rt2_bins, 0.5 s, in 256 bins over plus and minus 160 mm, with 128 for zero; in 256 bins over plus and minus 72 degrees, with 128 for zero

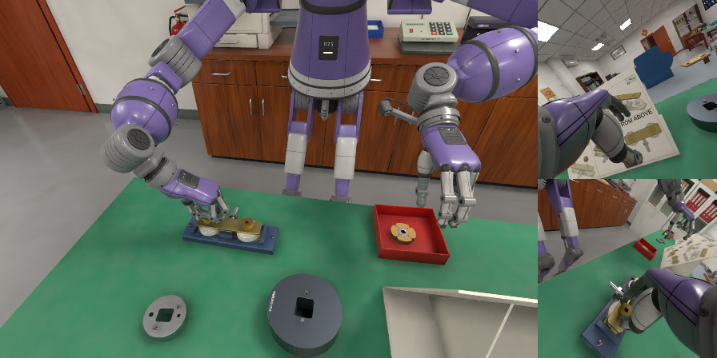R 523 -212 61, -1 -1 -100, -20 98 -1, 19, tips 15 29 124, 24 63 126, 7 64 125, -10 40 63. L 530 218 172, 42 2 -91, -88 -22 -41, 66, tips 15 -6 124, 24 -87 126, 6 -87 125, -10 -40 66. Base. Camera 912 40 534, -74 -20 -65, -22 97 -5

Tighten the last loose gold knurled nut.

0 128 128 127 127 127 30 244 128 128 128 128 128 128 128 127 128 128 128 124 128 128 128 128 128 128 79 128 128 128 128 128 128 128 128 128 128 128 128 128 128 128
